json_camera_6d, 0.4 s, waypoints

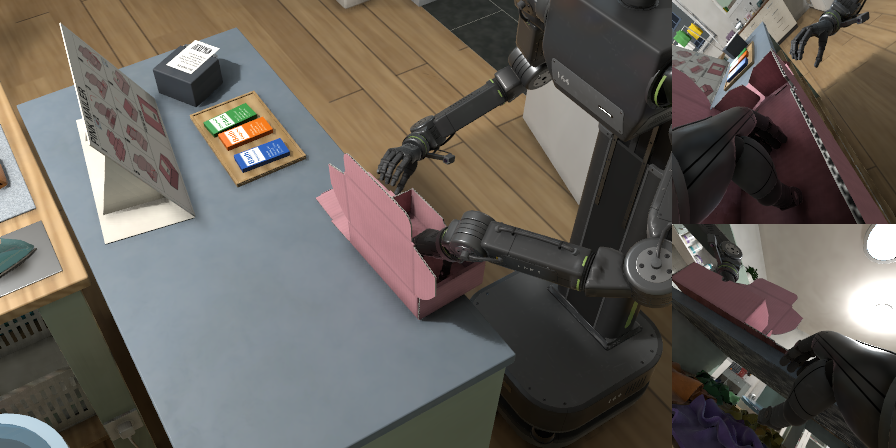R 133 -86 1790, -42 89 -17, -27 -30 -91, 55, tips 12 6 105, 18 73 106, 4 73 105, -11 74 102, -23 75 91. L 188 77 1547, 3 66 75, 65 56 -52, 53, tips 5 -7 103, 16 -73 105, 3 -72 105, -10 -73 102, -23 -74 92. Base. Camera 2089, -5 -66 -75
{"right": {"position": [0.133, -0.086, 1.790], "rotation": [0.868, 0.337, -0.365, -0.266, -0.305, -0.914], "gripper": 0.055, "thumb": [0.012, 0.006, 0.105], "index": [0.018, 0.073, 0.106], "middle": [0.004, 0.073, 0.105], "ring": [-0.011, 0.074, 0.102], "little": [-0.023, 0.075, 0.091]}, "left": {"position": [0.188, 0.077, 1.547], "rotation": [0.762, -0.498, 0.415, 0.648, 0.558, -0.519], "gripper": 0.053, "thumb": [0.005, -0.007, 0.103], "index": [0.016, -0.073, 0.105], "middle": [0.003, -0.072, 0.105], "ring": [-0.010, -0.073, 0.102], "little": [-0.023, -0.074, 0.092]}, "base": [0.000, 0.000, 0.000]}

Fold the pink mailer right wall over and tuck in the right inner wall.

{"right": {"position": [0.112, -0.075, 1.763], "rotation": [0.873, 0.331, -0.358, -0.265, -0.296, -0.918], "gripper": 0.055, "thumb": [0.013, 0.006, 0.105], "index": [0.018, 0.073, 0.106], "middle": [0.004, 0.073, 0.105], "ring": [-0.011, 0.074, 0.102], "little": [-0.023, 0.075, 0.091]}, "left": {"position": [0.187, 0.088, 1.554], "rotation": [0.764, -0.505, 0.403, 0.644, 0.551, -0.531], "gripper": 0.054, "thumb": [0.012, -0.006, 0.104], "index": [0.018, -0.072, 0.106], "middle": [0.003, -0.073, 0.105], "ring": [-0.010, -0.073, 0.102], "little": [-0.023, -0.074, 0.092]}, "base": [0.000, 0.000, 0.000]}
